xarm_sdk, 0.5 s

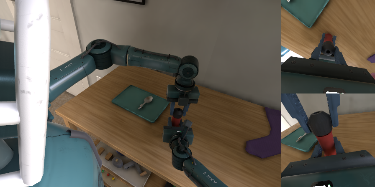R 537 25 44, 73 64 -24, 66 -75 0, 35. L 525 14 115, 0 0 -100, 67 -74 0, 39. Base. Camera 91 -214 593, 54 55 -64, 73 -68 2
right.set_servo_cartesian([537.4, 24.6, 43.9, 179.5, -75.9, 42.1])
right.set_gripper_position(272)
left.set_servo_cartesian([525.5, 14.0, 115.0, 179.9, 0.1, 42.3])
left.set_gripper_position(303)
base.move(0.0, 0.0, 0.0)

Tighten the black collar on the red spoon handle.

right.set_servo_cartesian([535.4, 26.2, 43.0, 177.6, -75.5, 51.4])
right.set_gripper_position(196)
left.set_servo_cartesian([526.1, 14.2, 114.3, 179.8, 0.1, -27.2])
left.set_gripper_position(0)
